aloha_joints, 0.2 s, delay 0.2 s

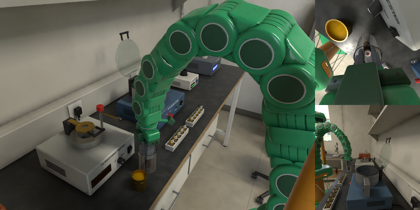R joints -34 6 -8 30 21 15 -82, 433 292 77, 1 0 -100, 96 26 1, 22. Camera -209 438 653, 84 -24 -49, -26 -97 2
[-0.590, 0.102, -0.131, 0.522, 0.362, 0.253, -1.431, 0.24]

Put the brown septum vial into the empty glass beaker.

[-0.594, 0.108, -0.127, 0.526, 0.361, 0.243, -1.432, 0.40]
